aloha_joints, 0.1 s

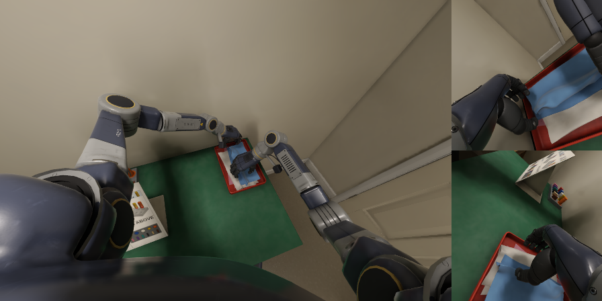R joints 14 36 -52 69 64 -88 -83, 422 -2 102, 0 0 -100, -44 90 0, 50, tips 15 15 124, 21 79 125, 4 80 125, -13 80 121, -28 82 109. L joints 26 78 -121 64 -70 21 146, 583 88 102, 7 5 -100, -54 84 0, 50, tips 15 -15 124, 21 -80 126, 4 -80 125, -12 -80 122, -28 -82 110. Torso joints 690. Base. Head 12 56. Camera 104 16 759, 54 12 -83, 21 -98 0
[0.462, 1.356, -2.114, 1.113, -1.224, 0.366, 2.555, 0.52, 0.015, -0.015, 0.124, 0.021, -0.080, 0.126, 0.004, -0.080, 0.125, -0.012, -0.080, 0.122, -0.028, -0.082, 0.110, 0.251, 0.628, -0.905, 1.196, 1.122, -1.537, -1.454, 0.52, 0.015, 0.015, 0.124, 0.021, 0.079, 0.125, 0.004, 0.080, 0.125, -0.013, 0.080, 0.121, -0.028, 0.082, 0.109, 0.690, 0.000, 0.000, 0.000, 0.210, 0.977]

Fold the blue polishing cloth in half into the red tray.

[0.465, 1.384, -2.115, 1.135, -1.220, 0.373, 2.574, 0.52, 0.015, -0.014, 0.124, 0.021, -0.080, 0.126, 0.004, -0.080, 0.125, -0.012, -0.080, 0.122, -0.028, -0.082, 0.109, 0.254, 0.633, -0.900, 1.222, 1.125, -1.558, -1.431, 0.52, 0.015, 0.015, 0.124, 0.021, 0.079, 0.125, 0.004, 0.080, 0.125, -0.013, 0.080, 0.122, -0.028, 0.083, 0.109, 0.690, 0.000, 0.000, 0.000, 0.210, 0.977]
